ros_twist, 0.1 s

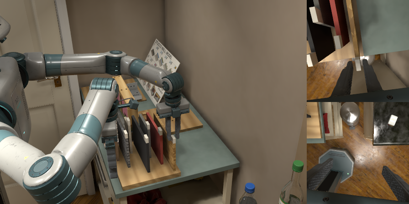R 439 -284 379, 0 0 -100, 0 -100 0, 128. L 703 39 208, 0 1 -100, 99 16 0, 26. Base. Camera 454 -1241 1146, 11 85 -51, 99 -15 -4

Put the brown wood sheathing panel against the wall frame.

right_twist: {linear: {x: 0.000, y: 0.000, z: 0.000}, angular: {x: 0.00, y: 0.00, z: 0.00}}
right_gripper: {position: 0.128}
left_twist: {linear: {x: -0.002, y: 0.007, z: -0.013}, angular: {x: 0.00, y: 0.00, z: 0.00}}
left_gripper: {position: 0.026}
cmd_vel: {linear: {x: 0.000, y: 0.000}, angular: {z: 0.00}}
